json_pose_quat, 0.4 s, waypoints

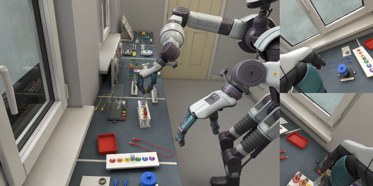R 704 189 204, 5 0 -100, 95 30 5, 5, tips 22 44 153, 34 71 154, 9 68 154. L 489 674 308, 0 0 -100, -90 -44 0, 119, tips 22 14 152, 30 -130 154, 6 -130 154. Base. Camera 643 1279 777, 8 -88 -48, -99 -11 4
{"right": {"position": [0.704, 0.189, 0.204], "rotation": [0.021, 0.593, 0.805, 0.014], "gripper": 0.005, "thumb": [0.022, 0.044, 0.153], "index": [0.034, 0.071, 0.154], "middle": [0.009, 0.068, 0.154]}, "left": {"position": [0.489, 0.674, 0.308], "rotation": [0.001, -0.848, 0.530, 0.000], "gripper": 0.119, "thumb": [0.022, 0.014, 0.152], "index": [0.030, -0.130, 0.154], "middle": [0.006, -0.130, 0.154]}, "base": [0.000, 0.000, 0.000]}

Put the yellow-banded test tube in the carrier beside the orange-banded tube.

{"right": {"position": [0.704, 0.187, 0.167], "rotation": [0.020, 0.593, 0.805, 0.015], "gripper": 0.000, "thumb": [0.021, 0.052, 0.151], "index": [0.033, 0.067, 0.153], "middle": [0.008, 0.064, 0.152]}}
